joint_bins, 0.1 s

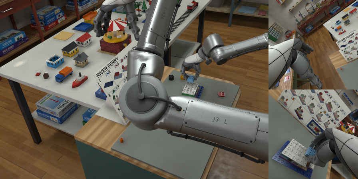R joints 10 70 -31 108 39 -52 40, 564 -505 133, -6 -8 -99, 100 0 -7, 26, tips 15 30 134, 26 72 136, 7 72 135, -11 47 60. L joints 88 25 -38 95 52 -116 67, 674 -4 599, 0 0 -100, -100 0 0, 104, tips 9 10 133, 25 -112 135, 6 -113 135, -11 -113 131. Torso joints 913. Base. Camera 293 661 957, 37 -71 -60, -90 -42 -6

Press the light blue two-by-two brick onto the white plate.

127 127 128 128 126 130 127 27 128 128 128 128 128 128 128 128 128 128 128 128 128 128 128 128 128 128 128 255 128 128 128 128 128 128 128 128 128 128 128 128 128 128 128 128
